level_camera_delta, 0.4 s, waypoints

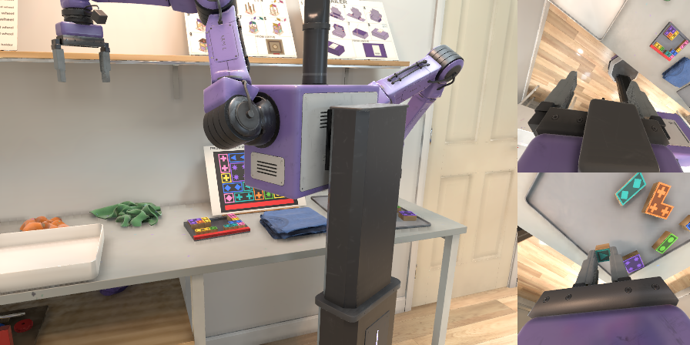R 488 419 1361, 1 100 0, 31 0 95, 24. L -429 -13 948, 0 100 0, 72 0 69, 94. Base. Camera 526, 0 23 97, 100 0 0

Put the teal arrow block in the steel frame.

R312499519500528501494 L500500500500500500500 B500500500
